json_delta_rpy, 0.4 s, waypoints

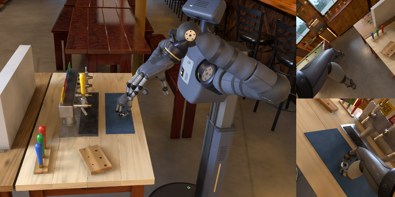R 364 -285 17, -1 -1 -100, 94 34 -1, 23, tips 15 27 124, 24 65 125, 6 64 125, -10 40 64, -21 39 57. L 403 440 528, 0 0 -100, -100 0 0, 96, tips 15 12 123, 21 -106 124, 4 -106 125, -13 -107 122, -28 -104 102. Base. Camera 609 1285 969, -21 -86 -47, -98 20 6

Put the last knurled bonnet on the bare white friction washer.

{"right": {"position": {"x": 11.4, "y": -14.2, "z": 51.1}, "rotation": {"roll": 0.0, "pitch": 0.0, "yaw": 1.5}, "grip": 0.08, "thumb": {"thumb_x": 0.9, "thumb_y": 13.8, "thumb_z": -3.7}, "index": {"index_x": -1.0, "index_y": -8.0, "index_z": -2.0}, "middle": {"middle_x": 0.0, "middle_y": -7.0, "middle_z": -2.0}, "ring": {"ring_x": 0.0, "ring_y": 0.0, "ring_z": -4.6}, "little": {"little_x": 1.1, "little_y": 1.2, "little_z": -3.0}}, "left": {"position": {"x": 0.0, "y": 0.2, "z": 0.0}}}
